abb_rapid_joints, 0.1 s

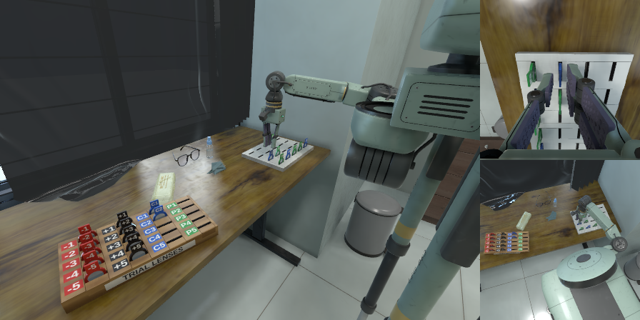R joints 91 98 -81 107 -79 96 -67, 606 -280 101, 0 1 -100, 99 -10 0, 18. Torso joints 580. Base. Camera 237 523 451, 49 -75 -44, -83 -55 2
MoveAbsJ [90.9,97.9,-81.2,107.3,-79.3,96.0,-66.5], vmax, fine, tool0;
g_MoveTo 18.0;
Set_torso [580.4];
Set_base [0.0,0.0,0.0];

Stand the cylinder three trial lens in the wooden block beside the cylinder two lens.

MoveAbsJ [91.7,97.1,-82.4,106.6,-80.8,95.3,-68.3], vmax, fine, tool0;
